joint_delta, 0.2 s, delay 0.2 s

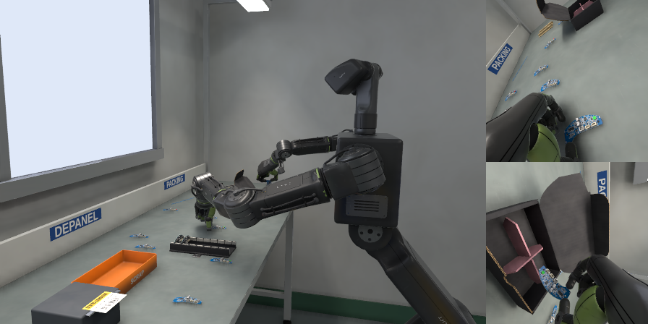R joints 61 95 -67 109 46 -62 9, 413 -595 95, -7 -66 -75, 99 5 -14, 8, tips 18 30 107, 18 61 108, 6 44 64, -10 42 58, -22 41 52. L joints 67 2 -68 59 74 -61 -25, 547 -117 -4, 0 0 -100, -29 96 0, 21, tips 17 -22 106, 17 -72 107, 6 -44 74, -10 -40 66, -22 -39 60. Torso joints 384. Base. Camera 98 1187 444, 24 -96 -14, -97 -24 1

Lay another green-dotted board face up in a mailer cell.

R500500500501500500500496t500501498i501495497m500500500r500499500l500500500 L499501500502499500501494t500495501i500504501m500500500r500500500l500500500 B500500500
